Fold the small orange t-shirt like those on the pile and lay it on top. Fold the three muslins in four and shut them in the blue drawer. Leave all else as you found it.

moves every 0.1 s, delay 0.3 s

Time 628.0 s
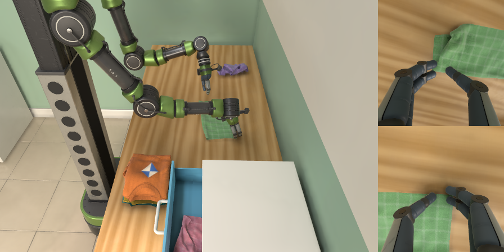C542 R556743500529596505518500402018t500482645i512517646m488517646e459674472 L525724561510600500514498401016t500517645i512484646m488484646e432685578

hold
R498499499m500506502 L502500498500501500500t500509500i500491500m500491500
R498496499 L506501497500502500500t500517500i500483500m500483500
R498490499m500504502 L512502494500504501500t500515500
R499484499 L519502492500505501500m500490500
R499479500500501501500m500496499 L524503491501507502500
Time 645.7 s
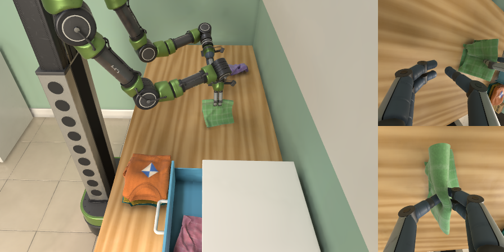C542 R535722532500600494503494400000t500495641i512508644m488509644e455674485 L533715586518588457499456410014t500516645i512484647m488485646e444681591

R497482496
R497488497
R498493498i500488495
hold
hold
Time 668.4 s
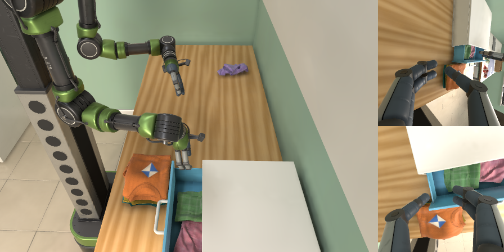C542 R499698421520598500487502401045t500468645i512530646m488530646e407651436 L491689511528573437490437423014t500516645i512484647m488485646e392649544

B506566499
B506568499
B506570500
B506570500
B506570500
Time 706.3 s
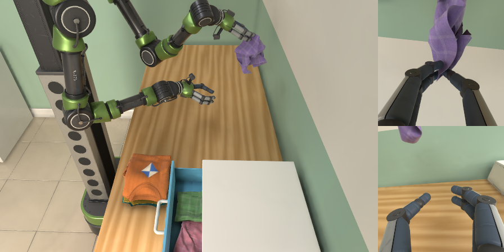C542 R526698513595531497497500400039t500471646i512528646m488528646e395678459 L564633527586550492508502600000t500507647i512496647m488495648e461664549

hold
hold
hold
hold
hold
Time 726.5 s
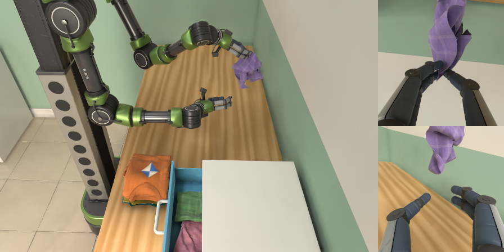C542 R541699507584510553553464423038t500471646i512527646m488527646e417680468 L563653527586550492508502600000t500507647i512496647m488495648e452670555

R501488513499505489500t500502500i500499500m500499500 L498499500500493500500
R501487514498506488500t500496501i500502501m500502501 L499499500500493500500
R501486514498506488500t500493502 L499499500500492500500
R501487515498506488500 L499499500500492500500
R501487514498506488500 L499499500500492500500
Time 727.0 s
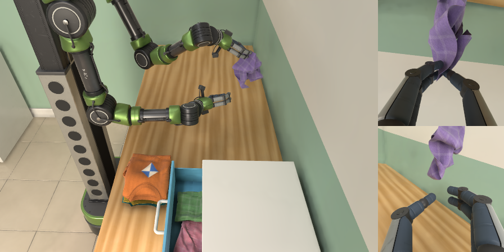C542 R542696510587502549545458421020t500482643i512520645m488520645e415680468 L563653527587550498501502600000t500507647i512496647m488495648e453669553

R501487514498506487500 L499499500500493500500
R501487514498506487500 L499499500500493500500
R501487514498506487500 L499499500500493500500
R502487514498506488500 L499500500500492500500
R502487515498506488500 L499499500500492500500
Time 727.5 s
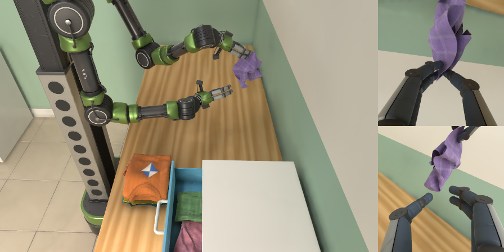C542 R543691515590488541530449420031t500475645i512524646m488524646e412680468 L563653527586550507490502600000t500507647i512496647m488495648e456667550

R502487515498505488500 L499499500500492500500
R501488514498505489500 L499499500500493500500
R501489511499504490500 L499500500500494500500
R500492509499504492500 L499499500500496500500
R500495506 L499499501500497500500
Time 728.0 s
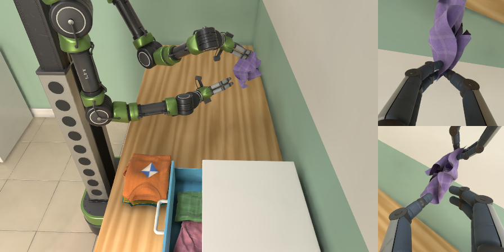C542 R544685521590473534513442419031t500475645i512524646m488524646e413680468 L563653527585550517479502598000t500507647i512496647m488495648e458664547

R499497504
hold
R499499501500500499500
R499499501
hold
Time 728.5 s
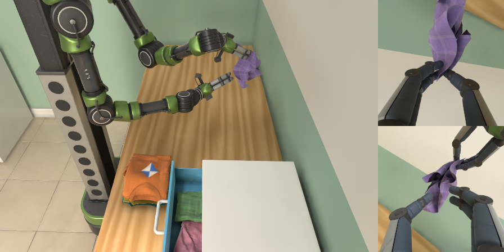C542 R545682524588464530503440420031t500475645i512524646m488524646e414680469 L563653527584550522473502596000t500507647i512496647m488495648e460663545

hold
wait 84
R503498502t500503500i500496500m500496500
R507496503t500505498i500497499m500497499
R512493505t500503500i500498500m500498500
R517492507t500505499i500496499m500497499
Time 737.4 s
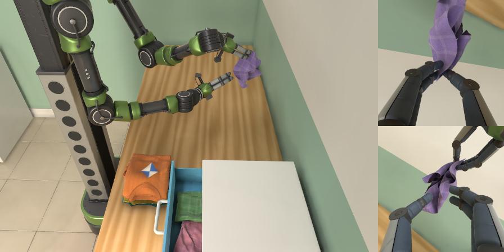C542 R545682524588464530503440420031t500475645i512524646m488524646e414680469 L563653527584550522473502596000t500507647i512496647m488495648e460663545

R519491508t500510497i500492498m500492498
R520491508t500501500i500499500m500499500
R517492507t500496501i500502501m500501501
R513493506t500499503i500500502m500500502
R507495504501502498500i500497501m500497501
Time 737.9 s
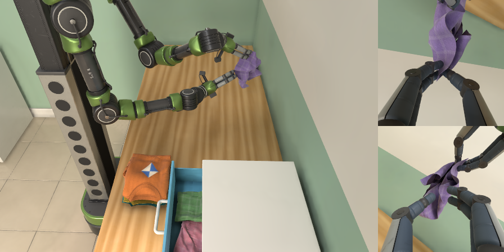C542 R549680526588463530503441420022t500481644i512520646m488520646e419680470 L563653527584550522473502596000t500507647i512496647m488495648e460663545

R503497502502504497500 L498499500
R500500501502504498500t500506500i500495500m500495500
Rt500506500i500495500m500495500
Rt500506500i500495500m500495500
Rt500506500i500495500m500495500
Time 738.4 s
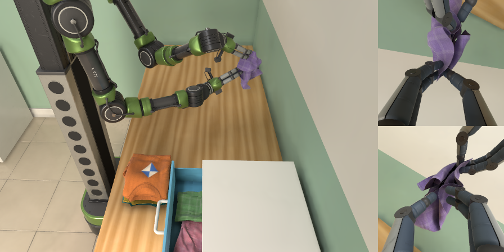C542 R556677528588462528500441419015t500483646i512516647m488516647e425679472 L563653527584550522473502596000t500507647i512496647m488495648e460663545

Rt500506500i500495500m500495500
R499499501t500506500i500495500m500495500
Rt500506500i500495500m500495500
Ri500494500m500494500
Rt500504499i500494500m500494500
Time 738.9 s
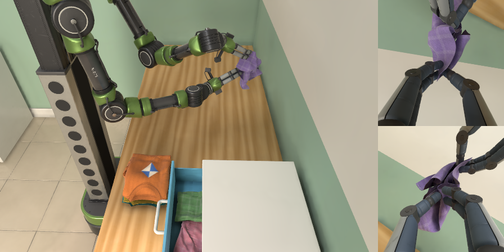C542 R556677528588461526498442418000t500492646i512509647m488509647e425679472 L563653527584550522473502596000t500507647i512496647m488495648e460663545

Ri500494499m500493499
Rt500512494i500492496m500491496
R499499501t500521489i500486493m500484492
Rt500527483i500482489m500479488
Rt500525484m500480489
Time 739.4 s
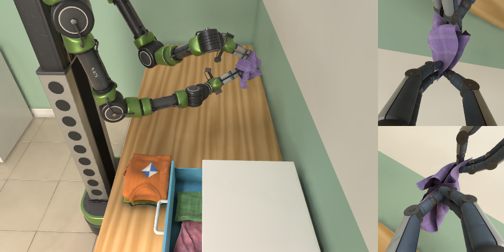C542 R556677528588461526498442418000t500495647i512504648m488506648e425679472 L563653527584550522473502596000t500507647i512496647m488495648e460663545

hold
Ri500484491
Rt500523486
hold
hold
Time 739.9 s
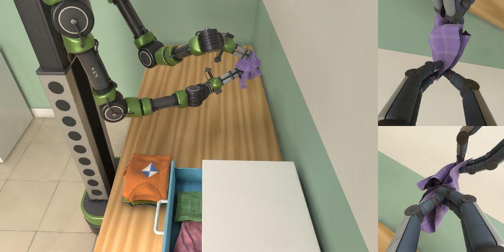C542 R556677528588461526498442418000t500498645i512501646m488505647e425679472 L563653527584550522473502596000t500507647i512496647m488495648e460663545

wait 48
Lt500478487i500517491m500519490
Lt500481490i500514493m500516492
L499498501500501499500t500483492i500512494m500515493
L500496501500502499500t500485493i500511495m500513494
L501492501500505500500t500486493i500510495m500512494
L502488501500507500500t500487494i500509496m500512495
L502485501500508500500t500488494m500511495
L503485501500509500500
L503484501500509500500t500488495i500508496
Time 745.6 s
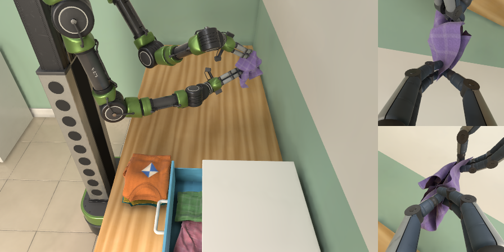C542 R556677528588461526498442418000t500498645i512501646m488505647e425679472 L564652527585550519477502597000t500507647i512496647m488495648e459663546

L503484501500509499500t500489495
L503484501500509499500
L503485501500509499500m500510496
L502487501500507500500i500508497
L501491501500505500500
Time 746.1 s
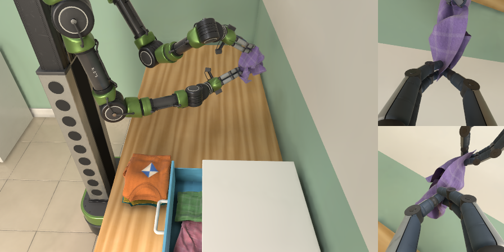C542 R556677528588461526498442418000t500498645i512501646m488505647e425679472 L565646527586550509488502599000t500507647i512496647m488495648e460663547

hold
L500497500
hold
hold
hold
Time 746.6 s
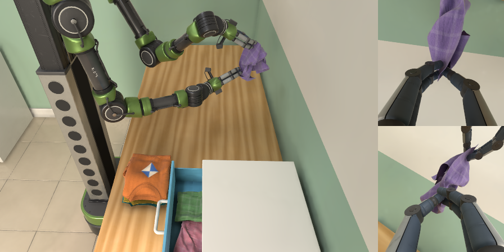C542 R556677528588461526498442418000t500498645i512501646m488505647e425679472 L566642527587550501497502600000t500507647i512496648m488495648e461663548

hold
hold
hold
hold
hold
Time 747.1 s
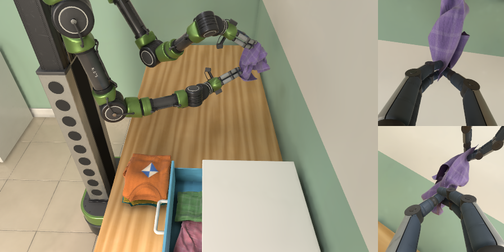C542 R556677528588461526498442418000t500498645i512501646m488505647e425679472 L567641527587550501497502600000t500507647i512496648m488495648e461663548

hold
hold
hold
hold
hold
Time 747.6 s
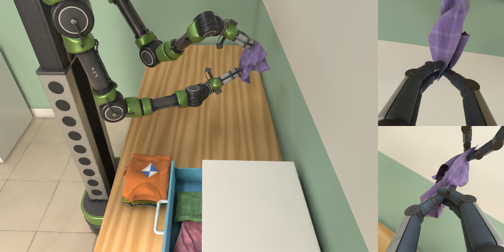C542 R556677528588461526498442418000t500498645i512501646m488505647e425679472 L567641527587550501497502600000t500507647i512496648m488495648e461663548

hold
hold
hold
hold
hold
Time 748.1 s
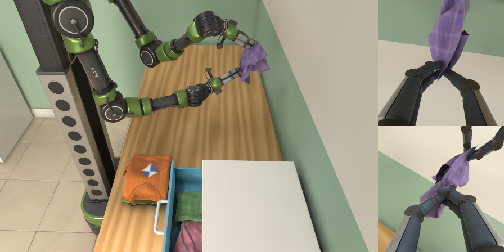C542 R556677528588461526498442418000t500498645i512501646m488505647e425679472 L567641527587550501497502600000t500507647i512496648m488495648e461663548

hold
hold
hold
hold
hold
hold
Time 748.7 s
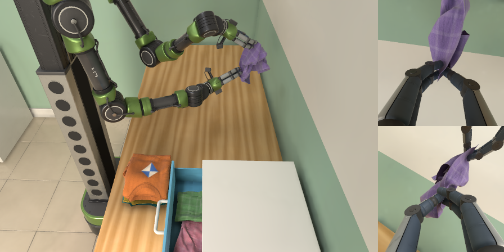C542 R556677528588461526498442418000t500498645i512501646m488505647e425679472 L567641527587550501497502600000t500507647i512496648m488495648e461663548

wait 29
Rt500516490i500490494m500486492 Lt500482491i500513494m500515493
R498499500t500498497i500505499m500502497 Lt500475486i500519490m500521489
Rt500481500i500515500m500515499 Lt500473484i500520489m500523488
Ri500520501
Rt500476502i500518502m500519501
Rt500488501i500513501m500511501
Rm500506500
Ri500503500
hold
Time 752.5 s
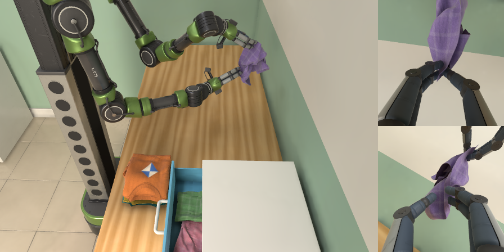C542 R556677528588461526498442418022t500480645i512519646m488519646e424679472 L567641527587550501497502600000t500507647i512497647m488495648e461663548

hold
hold
R498500500
R497500500
R496500500
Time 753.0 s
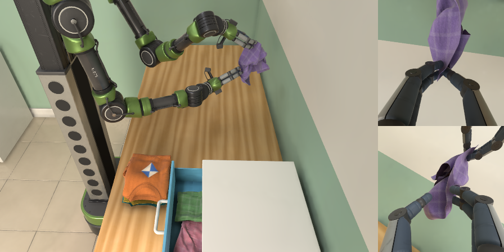C542 R556677528588461526498442418034t500474646i512525647m488525646e424679472 L567641527587550501497502600000t500507647i512497647m488495648e461663548

R494500499
R492501499
R487504497
R482507496
R480512493
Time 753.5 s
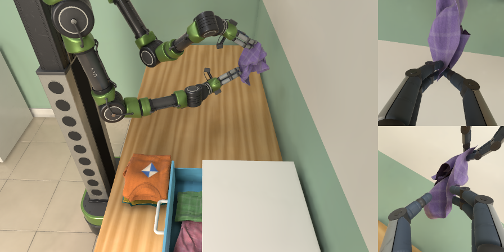C542 R555678528588461526498442418034t500474646i512525647m488525646e424679472 L567641527587550501497502600000t500507647i512497647m488495648e461663548

R481516491
R485519490
R489521489
R493519490
R496516492
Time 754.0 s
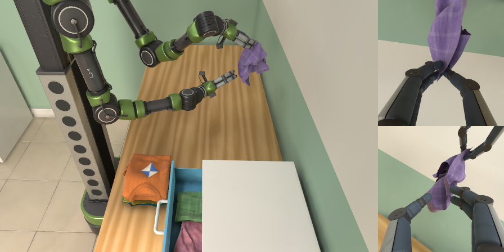C542 R548681526588461526498442418034t500474646i512525647m488525646e418680470 L567641527587550501497502600000t500507647i512497647m488495648e461663548

R498509495
hold
L498499501
hold
hold
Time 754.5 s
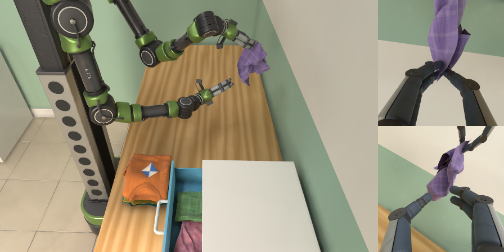C542 R546689522588461526498442418034t500474646i512525647m488525646e416680469 L567641527587550501497502600000t500507647i512497647m488495648e461663548

hold
hold
hold
hold
hold
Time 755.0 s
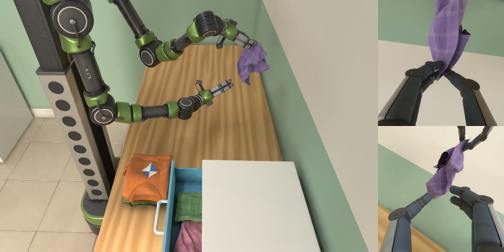C542 R546689522588461526498442418034t500474646i512525647m488525646e416680469 L566641527587550501497502600000t500507647i512497647m488495648e461663548

hold
hold
hold
hold
hold
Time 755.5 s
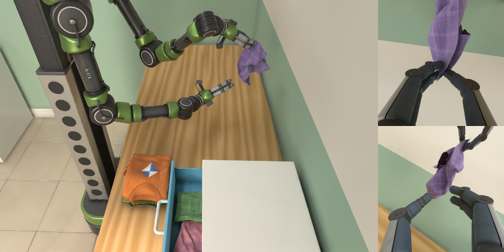C542 R546689522588461526498442418034t500474646i512525647m488525646e416680469 L566641527587550501497502600000t500507647i512497647m488495648e461663548

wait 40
R499500500t500499500i500502500m500501500 L499499501500502500500
R500500500500499499500t500497500i500503500m500503500 L498499501500503500500
R501501500501498500500i500503500 L498499501500506500500
R502501499501496500500 L497499501500509500500
R502502498501495500500 L497499502500512500500
R503502498500495500500 L496499502500513500500
R503502498500495500500 L496499502500514499500
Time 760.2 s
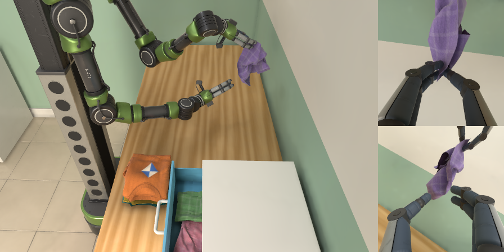C542 R546689522588460526498442418037t500472646i512527647m488527646e416680469 L566641527587550499500502600000t500507647i512497647m488495648e460664549

R504502498501494500500 L496499502499515499500
R504503498501494501500 L496500502500515500500
R504503498501494501500 L496499502500515500500
R504503498501494501500 L496499502500515500500
R504503498501494500500 L496499502500515499500
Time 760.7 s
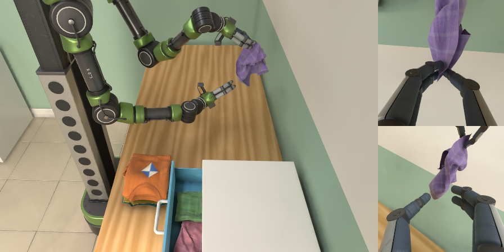C542 R547690521586460532505443418040t500471646i512528647m488528646e419680470 L565641527585550482519502598000t500507647i512497647m488495648e457667554

R504502498501494500500 L497499502500515499500
R503503498500494500500 L497499502500515500500
R504502498500494500500 L497499502500515500500
R504503498500494500500 L496499502500515500500
R504503498501494501500 L496499502499515500500
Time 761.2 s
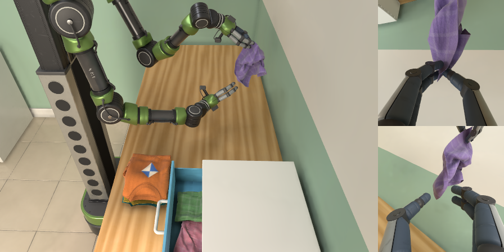C542 R549692520583461539513445418040t500471646i512528647m488528646e423679470 L564641527579550465540502592000t500507647i512497647m488495648e455670560

R504502498501495501500 L497499502499515500500
R504502498501495501500 L497499502500515499500
R504503498501494500500 L497499502500515499500
R504502497501494500500 L497499502500515499500
R504503497501494500500 L497499502500515500500
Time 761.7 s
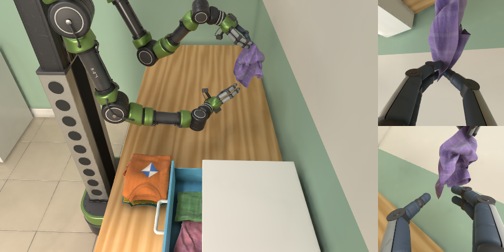C542 R551693519580461546520445419040t500471646i512528647m488528646e429679470 L563641527570550448558503581000t500507647i512497647m488495648e454671564

R503502498500495500500 L497499501500514500500
R503502498500495500500 L497499501500512500500
L497499501500509500500
R501500499500497500500 L498499500500506500500
R500500500
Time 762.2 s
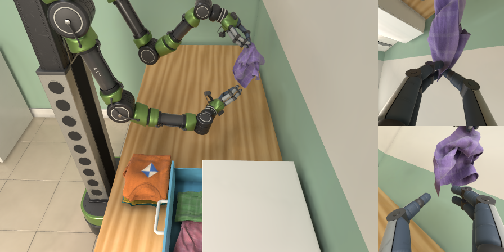C542 R553695518576460552527447420040t500471646i512528647m488528646e435677470 L562641527557550435574502567000t500507647i512497647m488495648e455671569

hold
hold
hold
hold
hold
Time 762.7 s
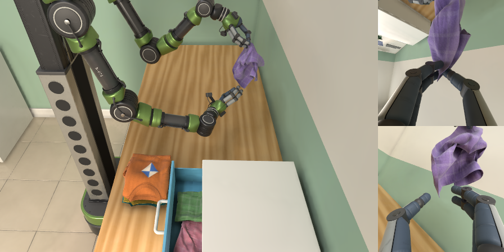C542 R554695518574461555530447421040t500471646i512528647m488528646e437677470 L562642527551550430580502560000t500507647i512497647m488495648e456671570

hold
hold
hold
hold
L498499501
hold
hold
L499499500
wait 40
R502498503
R505496506
R509493510
R513491513t500505500i500496500m500496500
R515491515i500495500m500495500
R515491516t500505500i500495500
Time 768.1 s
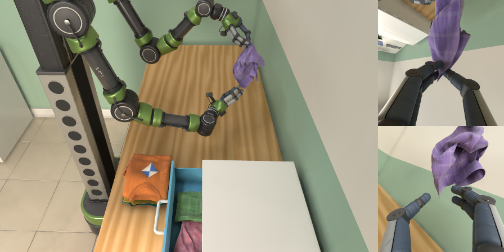C542 R555695519574461555530447421040t500471646i512528647m488528646e438676470 L562641527551550430580502560000t500507647i512497647m488495648e456671570

R513492514i500498500m500499500
R510493510501501500500t500507498i500495499m500495499
R506495506502502500500t500506500i500495500m500495500
R502498504503504499500i500495500
R499499502503504499500t500503501i500496501m500496501
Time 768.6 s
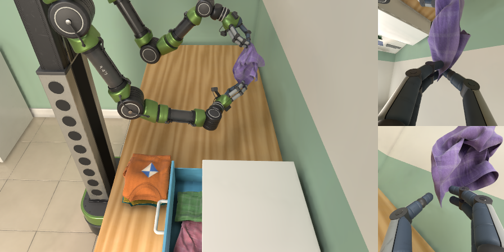C542 R561692525574460555530447421030t500476646i512523647m488524646e444674472 L562641527551550430580502560000t500507647i512497647m488495648e456671570

Rt500505500i500495500m500496500
Rt500505500i500495500m500495500
Rt500505500i500494500m500495500
Rt500505500i500495500m500495500
Rt500505500i500495500m500495500
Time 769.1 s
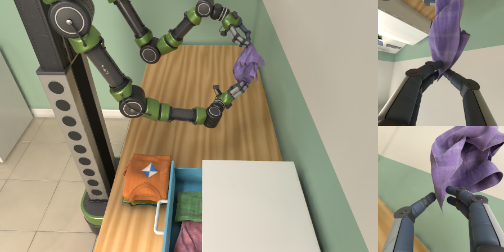C542 R563691526576458550526449418017t500483646i512517647m488518647e445674473 L562641527551550430580502560000t500507647i512497647m488495648e456671570

Rt500505500i500494500m500495500
Rt500505500i500494500m500495500
Rt500505500i500494500m500495500
Rt500505500i500494500m500495500
Rt500505500i500494500m500495500
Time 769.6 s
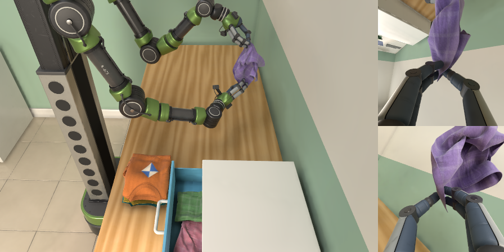C542 R563691526576458550526449418002t500491646i512509647m488511647e445674473 L562641527551550430580502560000t500507647i512497647m488495648e456671570

Ri500494499m500494500
Rt500503499m500493499
Rt500512494i500489495m500491496
Rt500521489i500482491m500485492
Rt500528483i500477487m500480488
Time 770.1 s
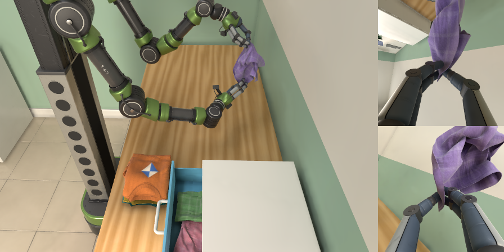C542 R563691526576458550526449418000t500494647i512505649m488506648e445674473 L562641527551550430580502560000t500507647i512497647m488495648e456671570

hold
Rm500481490
Rt500525485i500478488
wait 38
R499499499500501500500 L498499501499499500500
R499499498 L498499502498498500500
R498499496499503500500 L498499503495495501500
R498498494499505500500 L499499505493492501500
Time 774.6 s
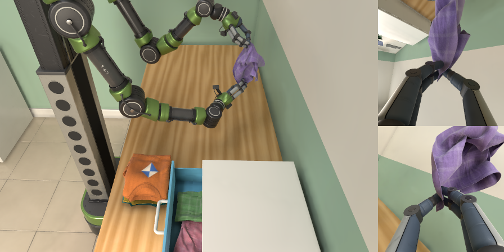C542 R563691526576458550526449418000t500496646i512504648m488504647e445674473 L562641527551550430580502560000t500507647i512497647m488495648e456671570

R497498493498507501500 L498499506491489502500
R497498492498508501500 L498499508489487502500
R497498491498508501500 L498500508488486502500
R497497490498509501500 L498500509488486502500
R497497490498509501500 L498500508488486502500
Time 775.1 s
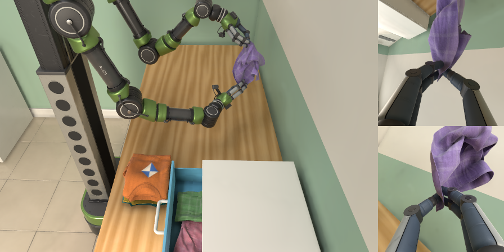C542 R563691524579459546521448417000t500496646i512504648m488504647e442675473 L562641529557545431573509567000t500507647i512497647m488495648e454672570

R497497490498509501500 L498500508488486503500
R497497489498508501500 L498500508488486503500
R497496489498508501500 L498499508488486502500
R497495489498509501500 L498499508488485502500
R496495489498509501500 L498499507488485502500
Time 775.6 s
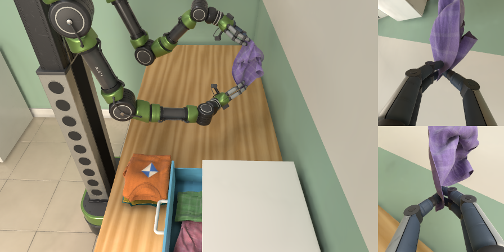C542 R562690520585462537512446417000t500496646i512504648m488504647e435677472 L562641533569535437558525578000t500507647i512497647m488495648e450674570

R496495488498509501500 L498499507488486503500
R496495488498509501500 L497500507488486503500
R497495488498509501500 L497500507488486503500
R497494488498508501500 L498500508488485502500
R497494488498508501500 L498500508488485502500
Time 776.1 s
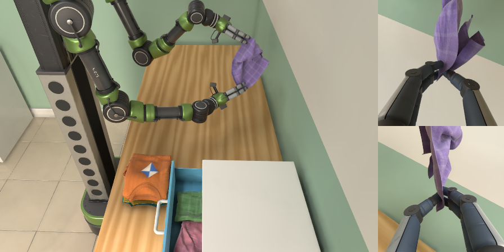C542 R561689515589465527503443418000t500496646i512504648m488504647e429678471 L562641536580528447540541582000t500507647i512497647m488496648e447675570

R497494488498509501500 L498500507488486502500
R497494488498509501500 L497499507488486503500
R497493488497508501500 L497499507488486503500
R497491487493506502500 L497500507486489503500
R496490486488503503500 L498502508485492502500
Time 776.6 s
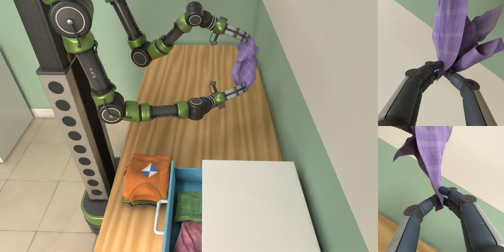C542 R560687509593467517494441420000t500496646i512504648m488504647e424679470 L561641540589523461521556580000t500507646i512497647m488496648e446675569

R496487484484502504500 L498505509483494502500
R497485483483501505500 L497507509482495502500
R497482482482501505500 L497509510482496502500
R497481482482500505500 L497511510482496502500
R497479482482500505500 L497512508482496502500
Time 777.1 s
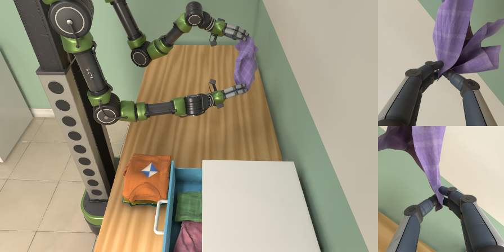C542 R559683504595472516491430429000t500497646i512504648m488504647e420680470 L561642543593519469508573568000t500507646i512497647m488496648e446675569

R497479484482501505500 L497513508482495502500
R497479485482501506500 L497513506482495503500
R497479487482501506500 L498512505482496503500
R497479489482501507500 L498512504483496504500
R497479490483501508500 L498512503484496506500
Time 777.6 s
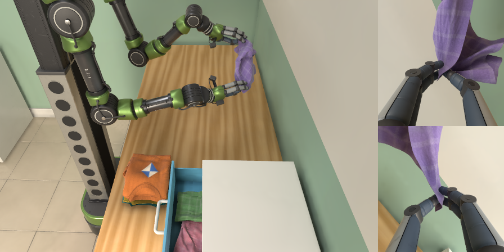C542 R558675497596485522497414450000t500497646i512504648m488504647e418680469 L560647546595514471502588547000t500506646i512497647m488496648e441676572

R497479491483502509500 L497511502485495507500
R497478492483502509500 L497511501485495508500
R497479493483502509500 L497511501485495508500
R497478494484502509500 L497511501485495508500
R497480495485502508500 L497510501486496507500
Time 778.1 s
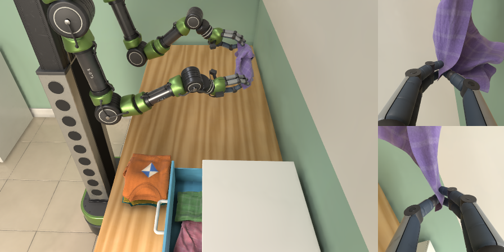C542 R557668493597499523506405470000t500497646i512504648m488504647e423679469 L560652548595514473494596527000t500506646i512497647m488496648e439677574

R498481496487502507500 L497509501487496507500
R498486497490502506500 L497507501490497505500
R498490499493501504500 L498504500493498503500
hold
hold
